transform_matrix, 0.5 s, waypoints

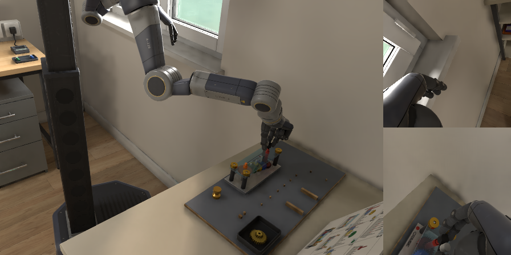R 446 -497 113, 0 0 -100, 94 35 0, 23, tips 15 27 124, 24 65 126, 6 64 125, -10 43 56, -22 42 51. L 315 178 253, -16 6 -98, -93 34 17, 96, tips 15 12 123, 21 -106 124, 4 -106 125, -13 -107 122, -28 -104 102. Base. Camera -163 -1142 671, 39 76 -53, 91 -41 8
right matrix: -0.354 0.935 -0.005 0.446 0.935 0.354 0.004 -0.497 0.005 -0.003 -1.000 0.113; gripper: 0.023; thumb: 0.015 0.027 0.124; index: 0.024 0.065 0.126; middle: 0.006 0.064 0.125; ring: -0.010 0.043 0.056; little: -0.022 0.042 0.051
left matrix: -0.343 -0.925 -0.164 0.315 -0.940 0.337 0.059 0.178 0.001 0.174 -0.985 0.253; gripper: 0.096; thumb: 0.015 0.012 0.123; index: 0.021 -0.106 0.124; middle: 0.004 -0.106 0.125; ring: -0.013 -0.107 0.122; little: -0.028 -0.104 0.102
base: 0.000 0.000 0.000

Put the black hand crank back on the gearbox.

right matrix: -0.354 0.935 -0.002 0.446 0.935 0.354 0.004 -0.497 0.005 0.000 -1.000 0.109; gripper: 0.008; thumb: 0.017 0.040 0.121; index: 0.023 0.057 0.123; middle: 0.006 0.058 0.123; ring: -0.011 0.042 0.056
left matrix: -0.343 -0.925 -0.164 0.315 -0.939 0.338 0.059 0.178 0.001 0.174 -0.985 0.253
